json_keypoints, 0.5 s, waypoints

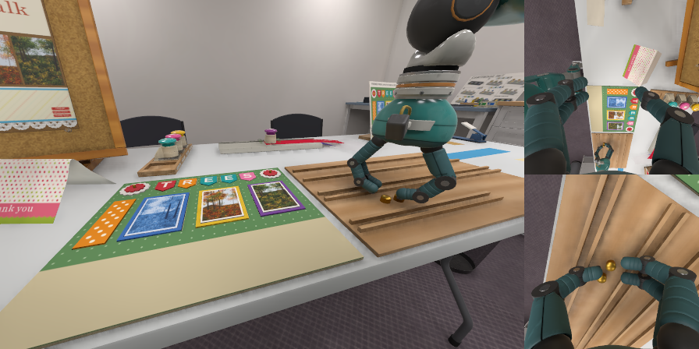R 377 -286 780, 0 1 -100, 86 50 0, 23, tips 0 -20 129, 12 19 131, -12 19 131. L 399 294 1045, 1 0 -100, 100 0 1, 67, tips 0 43 146, 12 -41 146, -12 -41 146. Base. Head -14 24. Camera 183 -23 928, 89 -23 -41, -25 -97 0
{"right": {"points": [376.9, -287.2, 899.5, 358.3, -296.4, 779.4, 395.2, -275.0, 779.6], "thumb": [0.0, -20.4, 129.3], "index": [11.5, 19.4, 130.7], "middle": [-11.5, 19.2, 130.7]}, "left": {"points": [398.1, 294.3, 1164.7, 442.2, 294.4, 1044.9, 355.3, 294.6, 1044.4], "thumb": [0.0, 42.7, 145.7], "index": [11.5, -41.3, 146.3], "middle": [-11.5, -41.3, 146.4]}, "base": [0.0, 0.0, 0.000], "head": [-0.250, 0.419]}

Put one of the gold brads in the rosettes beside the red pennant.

{"right": {"points": [376.5, -289.6, 889.3, 357.9, -298.8, 769.2, 394.8, -277.4, 769.4], "thumb": [0.0, -20.3, 129.0], "index": [11.5, 19.3, 130.8], "middle": [-11.5, 19.1, 130.8]}, "left": {"points": [399.0, 294.4, 1164.7, 442.7, 294.5, 1044.7, 355.2, 294.6, 1044.8], "thumb": [0.0, 43.1, 145.6], "index": [11.5, -41.7, 146.3], "middle": [-11.5, -41.6, 146.4]}, "base": [-0.3, 0.3, 0.000]}
